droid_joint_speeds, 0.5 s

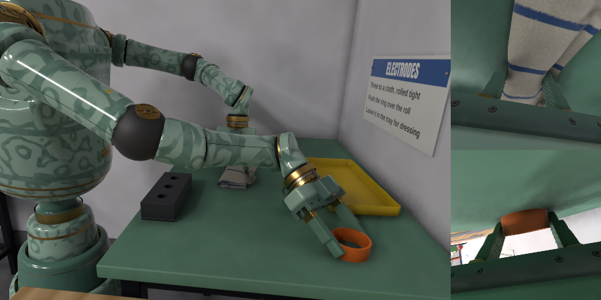R joints 67 19 -69 51 33 -92 -59, 695 -341 877, 49 -65 -58, 80 60 1, 67. L joints 87 14 -98 77 111 -82 -11, 514 11 877, -1 -17 -99, 99 -14 1, 52. Torso joints 328. Base. Camera 457 -791 1184, 3 95 -30, 100 -2 3

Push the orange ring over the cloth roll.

[0.03, 0.06, 0.08, 0.17, 0.08, -0.17, -0.02, 0.53, 0.00, 0.01, 0.00, 0.01, -0.01, 0.00, 0.00, 0.61, 0.000, 0.000, 0.000, 0.000]
